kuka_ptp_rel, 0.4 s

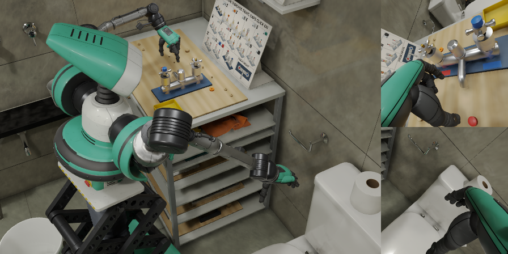R joints 24 147 -51 128 -2 13 124, 362 -468 933, 0 0 -100, 100 0 0, 96, tips 15 -12 123, 21 106 124, 4 106 125, -13 107 122, -28 104 102. L joints 109 58 -100 60 131 -81 -77, 578 373 944, 0 0 -100, -25 97 0, 52, tips 15 -1 124, 15 -92 126, 6 -44 75, -10 -40 66, -21 -39 60. Torso joints 201. Base. Camera -407 -1041 2045, 45 59 -67, 77 -63 -4

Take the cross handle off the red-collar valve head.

R: PTP_REL {A1 -0.11, A2 0.03, A3 0.12, A4 0.01, A5 0.03, A6 -0.05, A7 0.06}
L: PTP_REL {A1 3.68, A2 -3.78, A3 2.02, A4 5.42, A5 -3.77, A6 4.71, A7 16.55}
L: GRIP(27.9)
L: SET_thumb({thumb_x 1.3, thumb_y -14.0, thumb_z -16.5})
L: SET_index({index_x 0.6, index_y 13.1, index_z -17.8})
